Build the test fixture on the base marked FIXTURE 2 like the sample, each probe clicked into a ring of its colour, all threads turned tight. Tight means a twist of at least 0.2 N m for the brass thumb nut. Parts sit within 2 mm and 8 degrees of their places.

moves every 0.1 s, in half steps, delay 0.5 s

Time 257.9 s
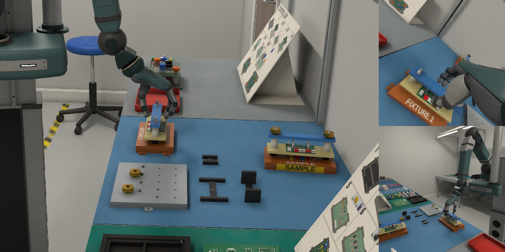C521 R484651659503600503600497500037t515520624i524572625m506573625e431514652

hold
hold
hold
Rt500499501i500502501m500499500
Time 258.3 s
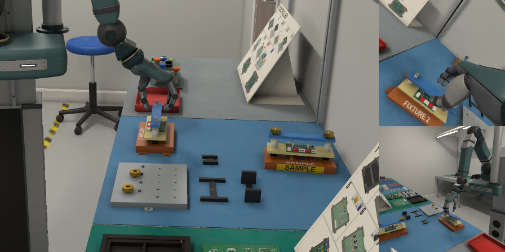C521 R483644659503600503600497500037t515521624i524573625m506573625e426510652

Rt500492501i499510502m499490494
Rt500481502i496521502m499478479
Rt500473499i494525499m500473461
Rt500476497i494522496m501482458
Rt500485497i495513497
hold
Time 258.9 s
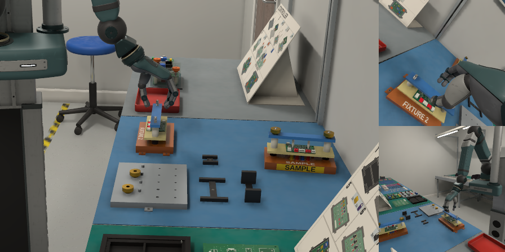C521 R484643659503600503600497500038t515520625i524574626m506572625e424508652

Rm500500496
hold
R497498487500504500500t500511501i500489501
R494498461500510500500i500488501
